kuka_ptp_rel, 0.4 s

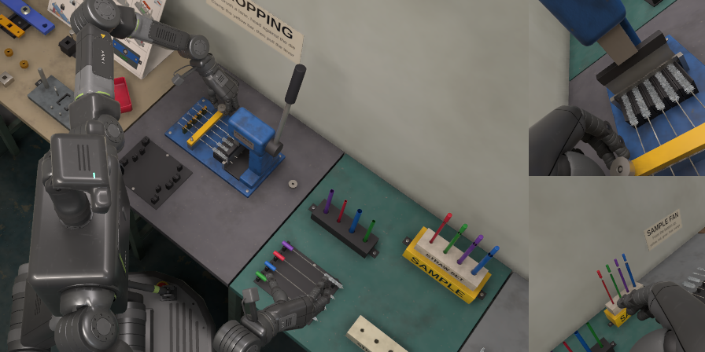R joints 45 50 -21 130 -118 68 -94, 443 -123 388, 17 82 -55, 98 -17 5, 96, tips 15 -12 123, 21 106 124, 4 106 125, -13 107 122, -28 104 102. L joints 37 98 -76 92 148 -33 -84, 306 530 64, 0 0 -100, -80 60 0, 17, tips 19 -30 124, 24 -63 126, 6 -61 124, -10 -41 62, -21 -40 56. Torso joints 346. Base. Camera 276 -593 1799, 7 45 -89, 100 -7 5

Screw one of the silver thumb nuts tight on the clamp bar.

R: PTP_REL {A1 -0.07, A2 0.07, A3 0.07, A4 0.03, A5 0.06, A6 -0.04, A7 -0.02}
L: PTP_REL {A1 1.51, A2 -4.01, A3 2.33, A4 -6.77, A5 -3.60, A6 -13.76, A7 -9.99}
L: GRIP(0.3)
L: SET_thumb({thumb_x -1.6, thumb_y -8.5, thumb_z -5.9})
L: SET_index({index_x -1.0, index_y 4.9, index_z -2.9})
L: SET_middle({middle_x -0.1, middle_y 2.3, middle_z -1.4})
L: SET_ring({ring_x 0.1, ring_y -0.8, ring_z -3.0})
L: SET_little({little_x -0.8, little_y -1.5, little_z -2.8})
